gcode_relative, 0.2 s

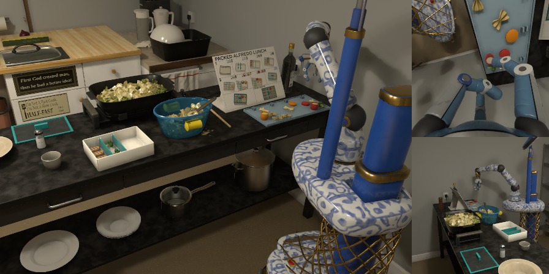R 529 -98 1024, -1 0 -100, 88 -48 -1, 47, tips 0 29 102, 28 16 147, -28 16 147. Base. Camera -1052 869 1690, 84 -22 -50, -24 -97 2

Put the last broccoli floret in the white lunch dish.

G91 G1 X5.3 Y-11.3 Z-10.2 A0.1 B0.5 C3.0 S46.1
